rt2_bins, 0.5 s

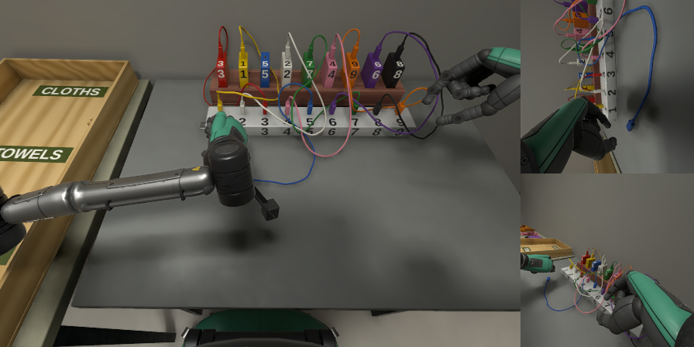R 444 -283 191, 5 54 -84, 88 38 30, 13, tips 15 27 125, 15 67 126, 7 43 74, -10 40 66, -21 39 60. L 473 101 58, 37 65 -66, -87 49 -1, 8, tips 15 -30 124, 15 -63 125, 6 -44 74, -10 -40 66, -21 -39 59. Base. Head 0 48. Camera 140 -1 461, 55 0 -83, 0 -100 0

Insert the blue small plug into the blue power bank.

0 116 115 126 136 135 120 221 128 128 128 128 128 128 128 128 128 128 128 128 128 128 128 130 124 111 133 126 128 233 128 128 128 128 128 128 128 128 128 128 128 128 128 128 128 128 128 128 128 128
